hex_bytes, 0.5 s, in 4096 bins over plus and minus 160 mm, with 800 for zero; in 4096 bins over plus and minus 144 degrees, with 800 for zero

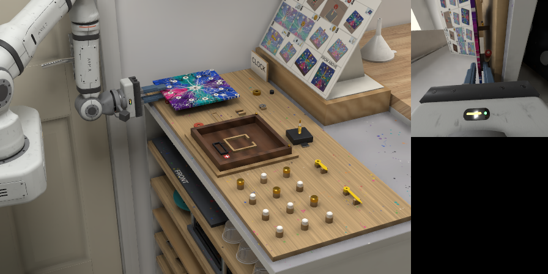R -148 910 1824, 92 0 39, 0 100 0, 16. Base. Camera 952, -1 51 86, 100 2 0

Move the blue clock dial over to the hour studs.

7FF7C9801800800800FFF800800800
